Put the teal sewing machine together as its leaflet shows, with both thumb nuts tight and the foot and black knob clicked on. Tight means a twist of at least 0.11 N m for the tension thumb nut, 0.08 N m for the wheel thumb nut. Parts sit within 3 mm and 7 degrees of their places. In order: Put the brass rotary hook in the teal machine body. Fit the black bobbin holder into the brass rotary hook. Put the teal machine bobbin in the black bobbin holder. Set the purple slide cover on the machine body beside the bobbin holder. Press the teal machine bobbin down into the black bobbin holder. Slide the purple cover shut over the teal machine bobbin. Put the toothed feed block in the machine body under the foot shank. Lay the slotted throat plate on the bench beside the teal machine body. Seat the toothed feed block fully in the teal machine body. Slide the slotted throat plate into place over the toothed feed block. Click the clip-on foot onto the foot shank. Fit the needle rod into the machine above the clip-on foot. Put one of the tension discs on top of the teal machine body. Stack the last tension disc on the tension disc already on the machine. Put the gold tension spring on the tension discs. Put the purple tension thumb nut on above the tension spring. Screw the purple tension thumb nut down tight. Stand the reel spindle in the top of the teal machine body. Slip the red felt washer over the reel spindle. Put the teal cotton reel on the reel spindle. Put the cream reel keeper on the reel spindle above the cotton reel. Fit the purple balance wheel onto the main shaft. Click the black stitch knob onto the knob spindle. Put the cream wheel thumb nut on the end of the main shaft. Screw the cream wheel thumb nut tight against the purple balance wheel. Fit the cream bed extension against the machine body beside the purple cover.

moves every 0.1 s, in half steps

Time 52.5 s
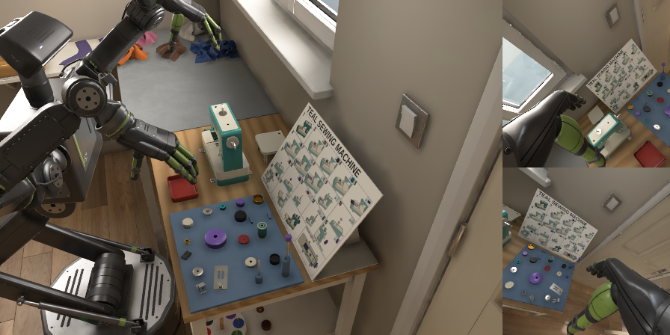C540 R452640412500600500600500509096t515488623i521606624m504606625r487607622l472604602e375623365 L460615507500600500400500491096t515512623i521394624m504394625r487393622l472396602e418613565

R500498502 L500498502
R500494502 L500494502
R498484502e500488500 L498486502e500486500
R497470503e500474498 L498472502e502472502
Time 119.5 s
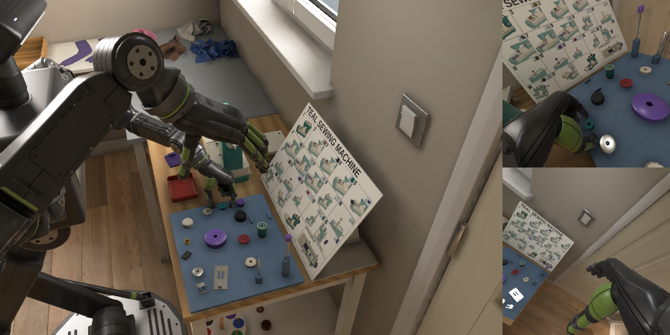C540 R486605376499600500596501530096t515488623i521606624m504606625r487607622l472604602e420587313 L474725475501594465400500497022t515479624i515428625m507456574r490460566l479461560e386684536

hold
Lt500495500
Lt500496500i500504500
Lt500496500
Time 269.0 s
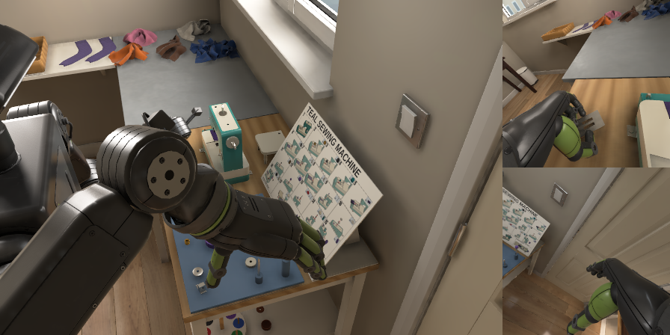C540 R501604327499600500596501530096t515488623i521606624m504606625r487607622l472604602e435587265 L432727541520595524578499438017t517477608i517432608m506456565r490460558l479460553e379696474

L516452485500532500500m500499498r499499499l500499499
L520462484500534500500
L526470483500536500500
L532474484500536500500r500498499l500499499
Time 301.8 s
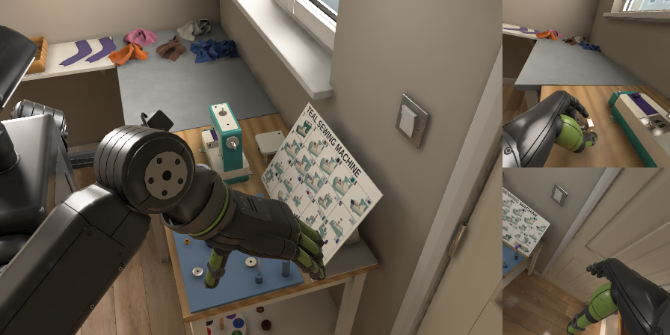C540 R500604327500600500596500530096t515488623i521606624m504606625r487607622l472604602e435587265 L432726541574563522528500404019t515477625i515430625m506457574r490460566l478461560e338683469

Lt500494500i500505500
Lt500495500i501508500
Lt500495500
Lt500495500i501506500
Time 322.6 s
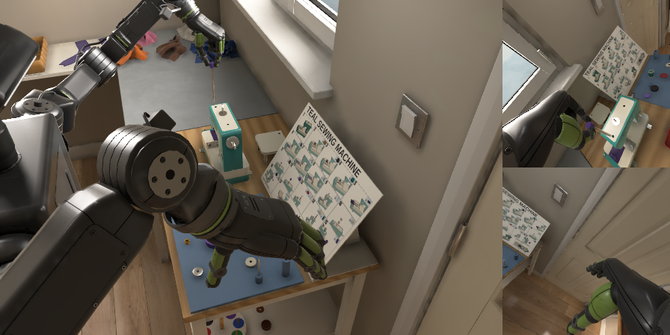C540 R501604328499600500596501530096t515488623i521606624m504606625r487607622l472604602e435587265 L468641539502600498402502521004t516468624i516443626m507455563r490457557l478458552e390632514

L498502500498500498500
L498500498t500493498
L498500498
L498500498
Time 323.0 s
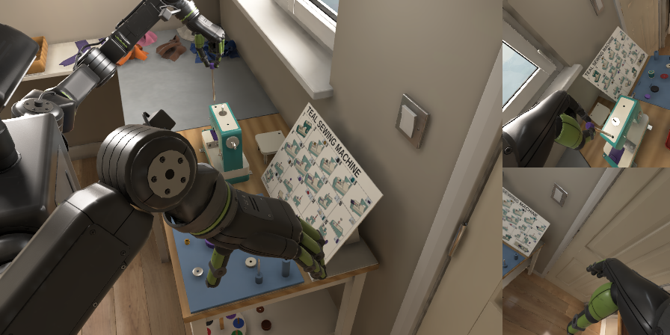C540 R501604328499600500596501530096t515488623i521606624m504606625r487607622l472604602e435587265 L468642539503600497402504521004t515468624i516443626m507455563r490457557l478458552e389632514

L498502498
L498504498
L498506500
L498508500
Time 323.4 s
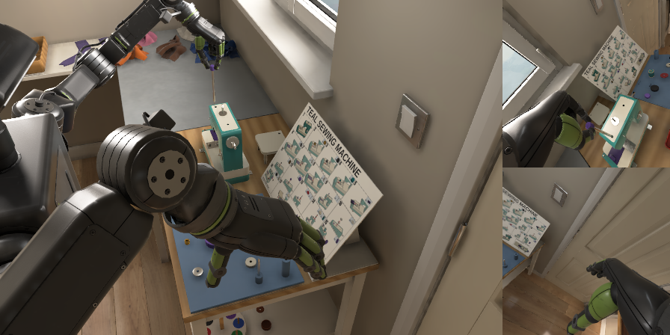C540 R501604328499600500596501530096t515488623i521606624m504606625r487607622l472604602e435587265 L468644539503600497402503521004t515468624i516443626m507455563r490457557l478458552e389633515

L498508498
L498508498
L498508498
L498508498
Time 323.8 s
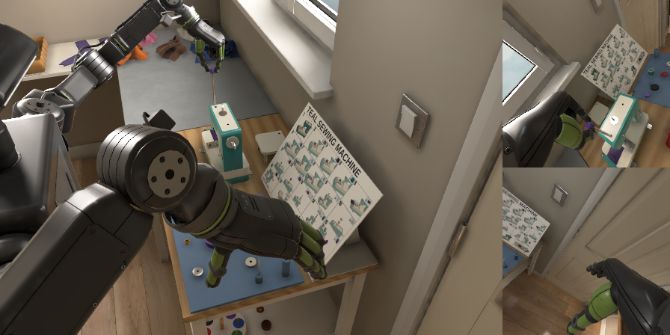C540 R501604328499600500596501530096t515488623i521606624m504606625r487607622l472604602e435587265 L468646539503600497402503521004t515468624i516443626m507455563r490457557l478458552e388634515

L498508498
L498508498
L498508498
L498508498
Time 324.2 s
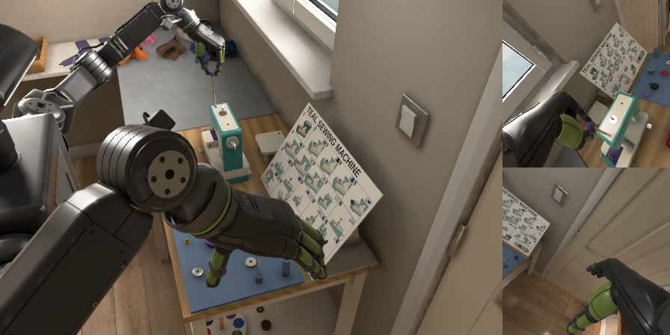C540 R501604328499600500596501530096t515488623i521606624m504606625r487607622l472604602e435587265 L468649539503600497402503521004t515468624i516443626m507455563r490457557l478458552e387634515

L498508498
L498510498i501509497
L500496500t500490498i502512496r500500499
L500492500m500500499
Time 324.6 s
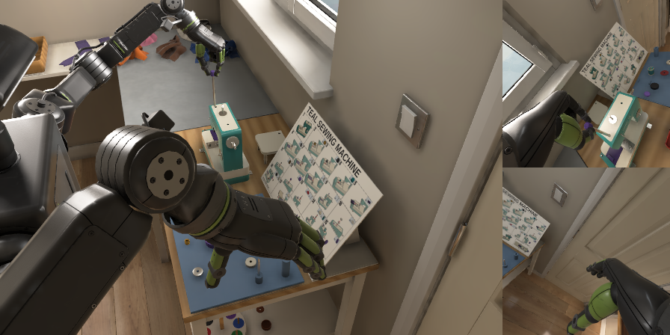C540 R500604327499600500596501530096t515488623i521606624m504606625r487607622l472604602e435587265 L468649539503600497402504521003t515468624i516444626m507455563r490457556l478458552e386635514

Ll500500499
Lt502489497
hold
hold
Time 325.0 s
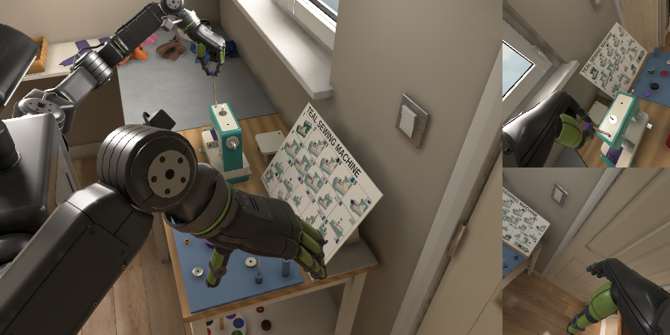C540 R501604328499600500596501530096t515488623i521606624m504606625r487607622l472604602e435587265 L468649539503600497402503521003t515468624i516444626m507455563r490457556l478458551e387635514

L498498498t501493498i501507498
L500502498
L500506498m499500501l501500501
L500508498
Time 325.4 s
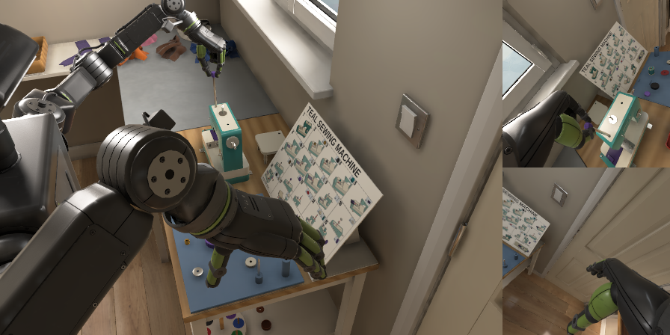C540 R501604328499600500596501530096t515488623i521606624m504606625r487607622l472604602e435587265 L468650539503600497402504521003t515468624i516444626m507455563r490457556l478458551e386635514

L498506498
hold
hold
hold
hold
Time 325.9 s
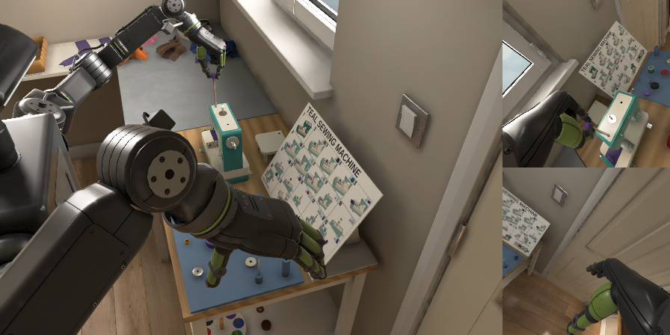C540 R501604328499600500596501530096t515488623i521606624m504606625r487607622l472604602e435587265 L468651539503600497402503521003t515468624i516444626m506455563r490457556l478458551e386635514

L500512498
L500530498
L498542498
L496546499
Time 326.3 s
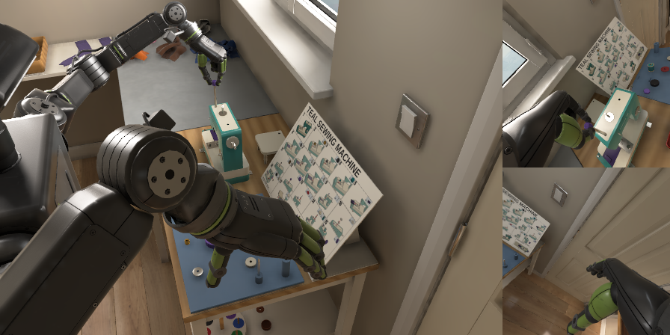C540 R501604328499600500596501530096t515488623i521606624m504606625r487607622l472604602e435587265 L468659539503600497402503521003t515468624i516444626m506455563r490457556l478458551e384637514

L498548500
L498548500
L498548498
L498546498
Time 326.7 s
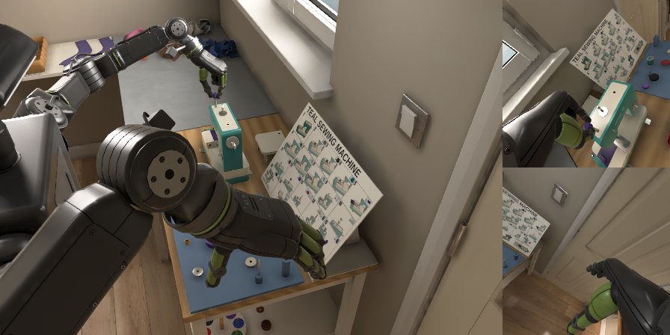C540 R501604328499600500596501530096t515488623i521606624m504606625r487607622l472604602e435587265 L468670539503600497402504521003t515468624i516444626m506455564r490457556l478458551e380639514

L498540498
L498532498
L498516498
hold
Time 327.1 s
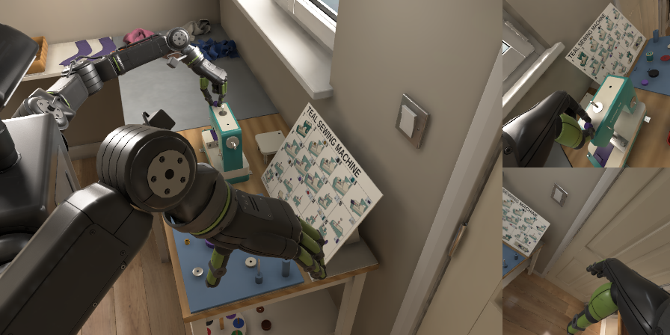C540 R501604328499600500596501530096t515488623i521606624m504606625r487607622l472604602e435587265 L468676539503600497402504521003t515468624i516444626m506455564r490457556l478458551e379640514

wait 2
L498498500
Lt501496499i501504499
Lt499500500i500501500
Lt500502500i500498500
Lt500504500i499496500
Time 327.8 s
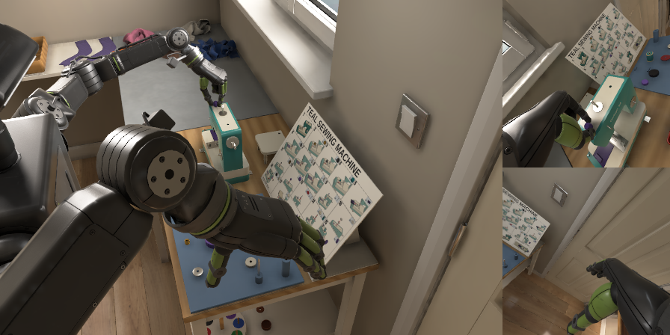C540 R501604328499600500596501530096t515488623i521606624m504606625r487607622l472604602e435587265 L468676539503600497402504521005t515469624i516442626m506455564r490457556l478458551e379640514

Lt500508500i499489499m500500502r500501502l500501501
Li499490499m500502504r500503503l500502504
Lt500502500i499494499m500501503r500502506l500501503
Lt500498500m500502505r500501504l501502503
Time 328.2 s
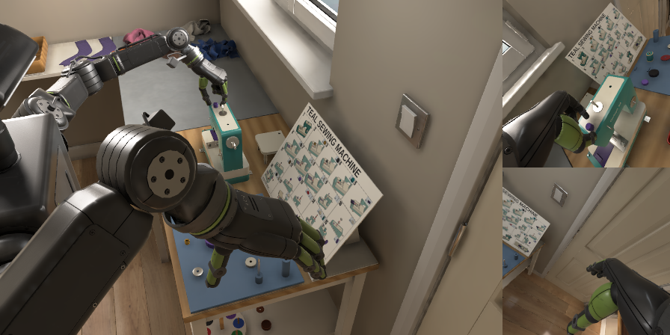C540 R501604328499600500596501530096t515488623i521606624m504606625r487607622l472604602e435587265 L468676539503600497402504521015t515475624i515433625m506457567r490460560l478460555e379640514

L500488498m500502504r500500503l501501504
L501474496m500502504r500500502l501501504
L501470496m500500502r500500502
Lm500499502r500500502
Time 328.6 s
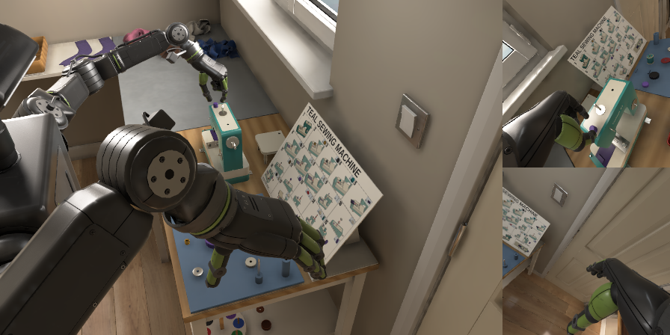C540 R501604328499600500596501530096t515488623i521606624m504606625r487607622l472604602e435587265 L468672539503600497402504521012t515473624i515433625m506459571r490460563l479461558e380640514

Lr500500502l500500501
Lm500499502r500500502
L498498500
hold
Lm500499501
L498498500m500499501
hold
Lm500499501
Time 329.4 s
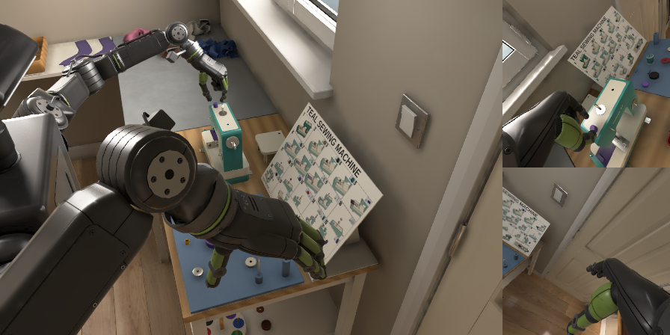C540 R501604328499600500596501530096t515488623i521606624m504606625r487607622l472604602e435587265 L468672539503600497402504521013t515473624i515433625m506457574r490460566l479461559e380640514

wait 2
Lt500501500i500499501
Lt500509502i500489502
Lt500523502i500477502
Lt500533499i500467498
Lt501529497
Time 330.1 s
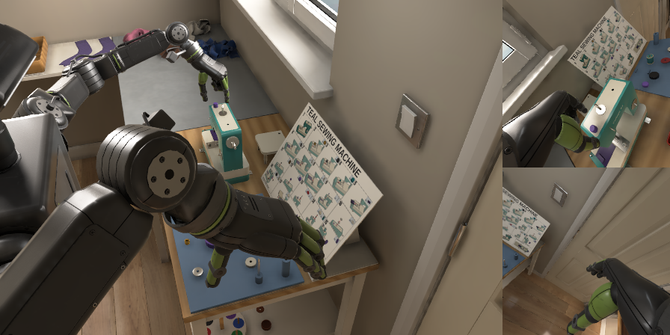C540 R501604328499600500596501530096t515488623i521606624m504606625r487607622l472604602e435587265 L468672539503600497402504521044t515493626i515411627m506456574r490460566l479461559e380640514

Lt501520497i501484497
Lt500509498
Lt500504499
Li500499500
L498496498t500496501i500504501
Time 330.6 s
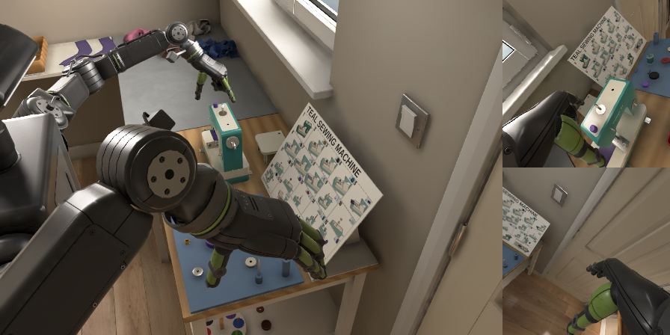C540 R501604328499600500596501530096t515488623i521606624m504606625r487607622l472604602e435587265 L468672539503600497402504521071t515512623i515395624m506456574r490460566l479461559e380640514

L496482491500502500500t500484501i500515501
L490462481t500484499i500512501
L489450457502506500500t500487496i500509499
L488450424502510500500t500490490i500509488
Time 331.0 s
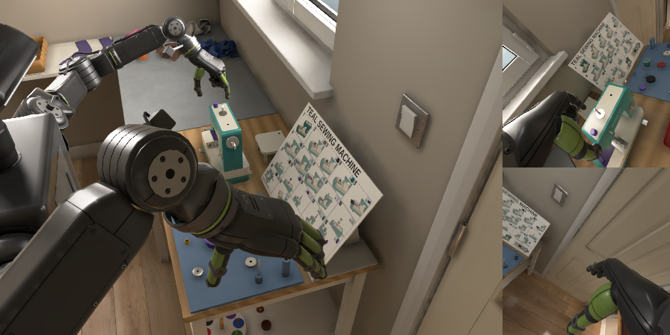C540 R501604328499600500596501530096t515488623i521606624m504606625r487607622l472604602e435587265 L467665535503600498403503524048t515496623i515408625m506456574r490460566l479461559e377637514

L490470404502510502500t500489485i500513483
L492496394502510502500t501489486i501511484
L494522394500510502500t501490491i501509491
L495538399500510500500t500498498i500501500
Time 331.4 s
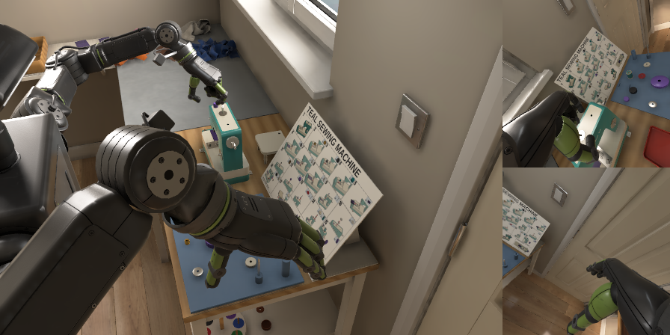C540 R500604327499600500596501530096t515488623i521606624m504606625r487607622l472604602e435587265 L465664513501600499405502531028t516483607i516423608m506456574r490460566l479461559e370633514

L495552407500510500500t500499499i500502499
L497562411500508502500t500498499i500502499
L497568418500508502500t500499499i500502499
L496574421500508500500t500498500i500503500
